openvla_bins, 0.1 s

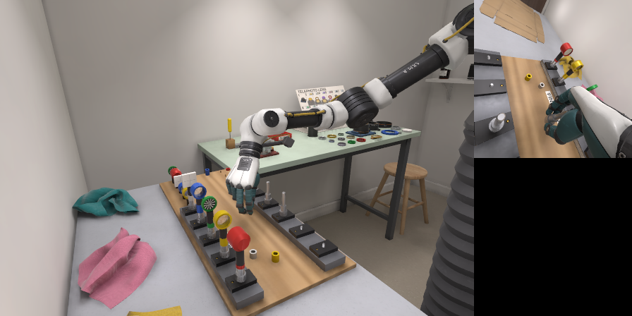R 32 135 746, 4 94 34, -38 33 -87, 14, tips 15 29 124, 24 57 126, 6 60 125, -10 43 56, -22 42 51. Base. Camera 459, -4 -94 -34

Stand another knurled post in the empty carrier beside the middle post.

139 129 123 127 99 118 0 128 128 128 128 128 128 128 128 128 128 128 128 128 128 128 128 128 128
